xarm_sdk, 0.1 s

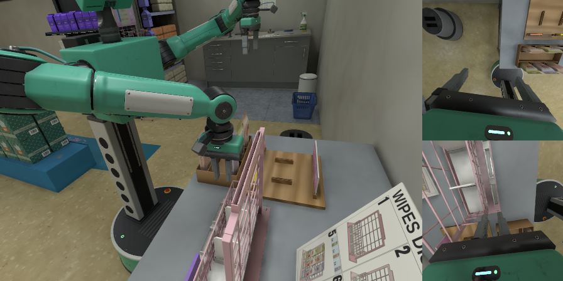R 633 -218 162, 0 0 -100, -99 -17 0, 23. L 496 350 393, 0 0 -100, 0 -100 0, 110. Base. Camera 875 -636 562, -46 72 -51, 87 49 -9
right.set_servo_cartesian([632.8, -218.2, 162.2, 179.8, 0.1, -80.1])
right.set_gripper_position(176)
left.set_servo_cartesian([496.3, 349.6, 393.1, -180.0, 0.2, 0.0])
left.set_gripper_position(850)
base.move(0.0, 0.0, 0.0)

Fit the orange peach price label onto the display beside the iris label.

right.set_servo_cartesian([634.4, -161.1, 162.3, 179.9, 0.3, -80.1])
left.set_servo_cartesian([496.4, 349.7, 393.2, -180.0, 0.2, 0.0])
base.move(0.1, 0.1, 0.0)
